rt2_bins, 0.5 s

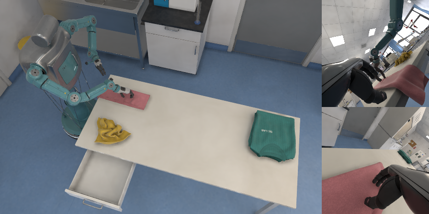R 583 9 854, 2 1 -100, 95 32 2, 44, tips 15 17 125, 21 77 125, 4 77 125. L 312 149 880, 59 -49 -65, -50 41 -76, 50, tips 15 -14 124, 21 -79 125, 4 -80 125. Base. Camera 1263 -1057 2678, -18 49 -85, 95 30 -3

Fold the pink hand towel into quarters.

0 126 128 126 128 128 128 137 128 128 128 128 128 128 128 128 128 128 128 128 128 128 128 121 128 128 128 128 128 128 128 128 128 128 128 128
